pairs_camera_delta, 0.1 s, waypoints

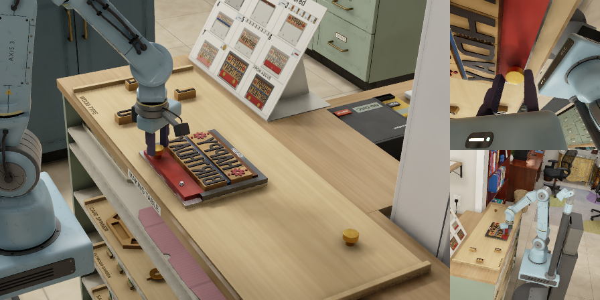R -153 -2 1586, -4 86 51, -54 42 -73, 35. Camera 860, 3 -86 -51

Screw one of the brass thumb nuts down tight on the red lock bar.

position x=+3 y=+1 z=-1 rotation rx=+0.3 ry=-9.9 rz=-5.8
